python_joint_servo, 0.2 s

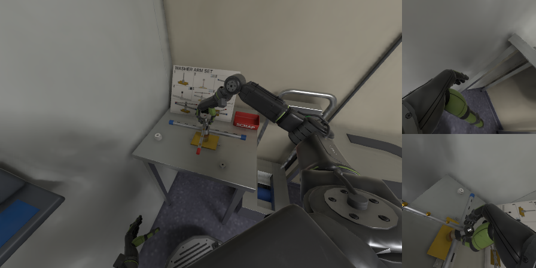R joints 60 54 -49 91 83 -71 -16, 539 -261 997, -1 1 -100, 71 71 0, 25, tips 15 25 124, 24 64 125, 6 66 125, -10 41 65, -21 39 59. L joints -32 12 -12 96 6 -1 83, 321 131 685, 51 -76 -41, -75 -62 23, 96, tips 15 12 123, 21 -106 124, 4 -106 125, -13 -107 122, -28 -104 102. Torso joints 444. Base. Head -24 45. Camera 95 -35 1415, 64 -29 -71, -41 -91 0
right.servo_j([1.055, 0.935, -0.848, 1.595, 1.451, -1.243, -0.278])
right.gripper.move(0.025)
right.move_thumb(0.015, 0.025, 0.124)
right.move_index(0.024, 0.064, 0.125)
right.move_middle(0.006, 0.066, 0.125)
right.move_ring(-0.010, 0.041, 0.065)
right.move_little(-0.021, 0.039, 0.059)
left.servo_j([-0.552, 0.206, -0.214, 1.683, 0.109, -0.013, 1.455])
left.gripper.move(0.096)
left.move_thumb(0.015, 0.012, 0.123)
left.move_index(0.021, -0.106, 0.124)
left.move_middle(0.004, -0.106, 0.125)
left.move_ring(-0.013, -0.107, 0.122)
left.move_little(-0.028, -0.104, 0.102)
torso.move(0.444)
base.move(0.000, 0.000, 0.000)
head.move(-0.427, 0.792)

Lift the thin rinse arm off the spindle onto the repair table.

right.servo_j([1.055, 0.936, -0.847, 1.596, 1.451, -1.244, -0.278])
right.gripper.move(0.010)
right.move_thumb(0.016, 0.036, 0.122)
right.move_index(0.023, 0.059, 0.124)
right.move_middle(0.006, 0.060, 0.123)
right.move_ring(-0.010, 0.041, 0.062)
right.move_little(-0.020, 0.040, 0.056)
head.move(-0.425, 0.791)
